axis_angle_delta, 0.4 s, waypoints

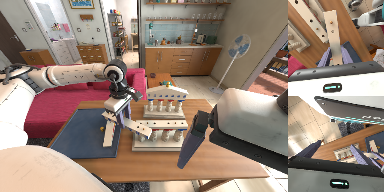R 248 -60 374, 0 0 -100, 1 100 0, 128. L 357 260 214, 0 1 -100, -100 -4 0, 40. Base. Camera 146 42 596, 69 38 -61, 48 -88 0

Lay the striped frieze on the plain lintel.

right position: 0.0 0.0 0.0; rotation: 0.96 0.27 -0.07 0.1
left position: 7.1 -10.9 1.7; rotation: -0.03 -0.02 1.00 23.8; gripper: 2.4
base: 0.0 0.0 0.0
